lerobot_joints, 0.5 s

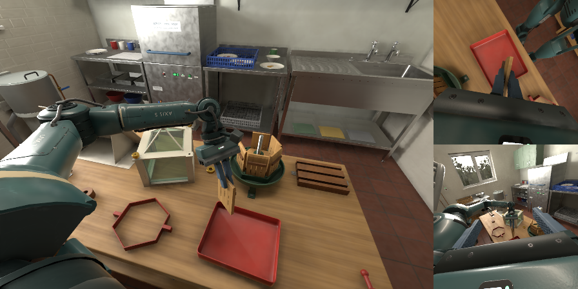R joints 46 35 24 129 -64 89 0, 310 -199 611, 27 96 -7, 96 -27 4, 110. L joints 76 56 -83 99 -69 80 -79, 419 192 243, -24 -44 -87, -88 48 -1, 9. Torso joints 469. Base. Head 30 38. Camera 104 43 650, 68 39 -61, 50 -87 0
{"right_j1.pos": 46.5, "right_j2.pos": 35.1, "right_j3.pos": 24.3, "right_j4.pos": 128.7, "right_j5.pos": -64.2, "right_j6.pos": 89.0, "right_j7.pos": -0.3, "right_grip.pos": 100, "left_j1.pos": 76.3, "left_j2.pos": 55.7, "left_j3.pos": -82.6, "left_j4.pos": 99.2, "left_j5.pos": -69.1, "left_j6.pos": 80.3, "left_j7.pos": -79.0, "left_grip.pos": 8, "t1.pos": 468.9, "forward.pos": 0.0, "left.pos": 0.0, "turn_left.pos": 0.0, "pan.pos": 30.0, "tilt.pos": 37.9}

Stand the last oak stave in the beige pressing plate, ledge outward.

{"right_j1.pos": 46.5, "right_j2.pos": 35.1, "right_j3.pos": 24.3, "right_j4.pos": 128.7, "right_j5.pos": -64.2, "right_j6.pos": 89.0, "right_j7.pos": -0.3, "right_grip.pos": 100, "left_j1.pos": 84.1, "left_j2.pos": 55.4, "left_j3.pos": -77.9, "left_j4.pos": 90.9, "left_j5.pos": -66.4, "left_j6.pos": 84.1, "left_j7.pos": -64.5, "left_grip.pos": 0, "t1.pos": 468.9, "forward.pos": 0.1, "left.pos": 0.1, "turn_left.pos": 0.0, "pan.pos": 29.9, "tilt.pos": 37.9}
